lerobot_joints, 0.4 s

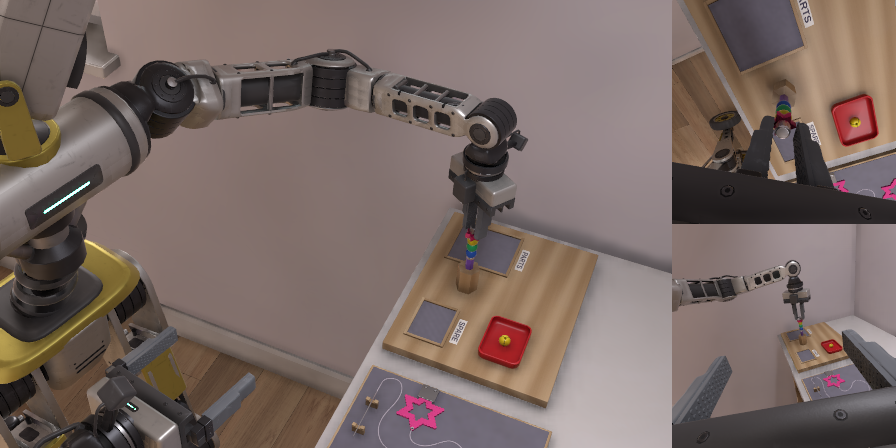R joints 28 26 -10 114 -72 75 -45, 398 -57 358, 0 100 -8, 100 1 5, 110. L joints 51 68 -42 75 74 -97 -113, 444 512 170, 0 0 -100, 92 -39 0, 21. Torso joints 463. Base. Camera 872 -443 1118, -44 59 -68, 80 60 0
{"right_j1.pos": 28.4, "right_j2.pos": 25.8, "right_j3.pos": -9.9, "right_j4.pos": 113.7, "right_j5.pos": -72.4, "right_j6.pos": 75.0, "right_j7.pos": -45.4, "right_grip.pos": 100, "left_j1.pos": 51.2, "left_j2.pos": 67.8, "left_j3.pos": -42.2, "left_j4.pos": 74.6, "left_j5.pos": 73.5, "left_j6.pos": -96.8, "left_j7.pos": -113.0, "left_grip.pos": 19, "t1.pos": 463.1, "forward.pos": 0.0, "left.pos": 0.0, "turn_left.pos": 0.0}

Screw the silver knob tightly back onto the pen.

{"right_j1.pos": 28.4, "right_j2.pos": 25.8, "right_j3.pos": -9.9, "right_j4.pos": 113.7, "right_j5.pos": -72.4, "right_j6.pos": 75.0, "right_j7.pos": -45.3, "right_grip.pos": 100, "left_j1.pos": 49.6, "left_j2.pos": 66.7, "left_j3.pos": -38.9, "left_j4.pos": 74.5, "left_j5.pos": 71.8, "left_j6.pos": -98.2, "left_j7.pos": -58.0, "left_grip.pos": 19, "t1.pos": 462.7, "forward.pos": -0.2, "left.pos": 0.0, "turn_left.pos": 0.0}
